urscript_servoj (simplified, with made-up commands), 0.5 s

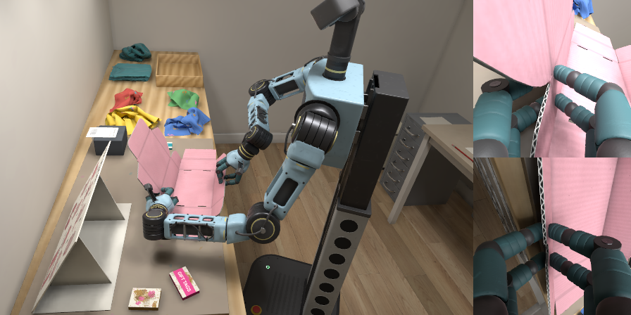R joints 58 13 -100 116 22 -89 91, 355 61 867, 51 15 -85, 82 21 53, 0, tips 19 -11 127, 19 2 125, -19 2 125, -19 -10 127. L joints 12 21 4 71 92 -80 22, 515 207 855, 32 -89 -32, -81 -43 38, 0, tips 19 7 127, 19 -6 127, -19 -4 127, -19 9 128. Torso joints 735. Base. Camera 80 1047 1669, 18 -80 -57, -96 -28 8
right: servoj([1.0110, 0.2333, -1.7413, 2.0227, 0.3867, -1.5500, 1.5910])
right: rq_move(255)
right: set_thumb([0.019, -0.011, 0.127])
right: set_index([0.019, 0.002, 0.125])
right: set_middle([-0.019, 0.002, 0.125])
right: set_ring([-0.019, -0.010, 0.127])
left: servoj([0.2023, 0.3685, 0.0767, 1.2363, 1.5972, -1.3909, 0.3850])
left: rq_move(255)
left: set_thumb([0.019, 0.007, 0.127])
left: set_index([0.019, -0.006, 0.127])
left: set_middle([-0.019, -0.004, 0.127])
left: set_ring([-0.019, 0.009, 0.128])
set_torso([0.735])
set_base([0.000, 0.000, 0.0000])

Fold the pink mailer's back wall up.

right: servoj([0.9977, 0.1623, -1.7477, 1.9169, 0.3869, -1.5183, 1.5748])
right: set_thumb([0.019, 0.003, 0.118])
right: set_index([0.019, -0.016, 0.112])
right: set_middle([-0.019, -0.020, 0.109])
right: set_ring([-0.019, 0.020, 0.104])
left: servoj([0.0902, 0.3257, 0.1714, 1.2711, 1.6431, -1.3273, -0.0935])
left: set_thumb([0.019, -0.010, 0.117])
left: set_index([0.019, 0.023, 0.105])
left: set_middle([-0.019, 0.023, 0.105])
left: set_ring([-0.019, -0.024, 0.104])
set_torso([0.734])
set_base([0.000, 0.000, -0.0009])
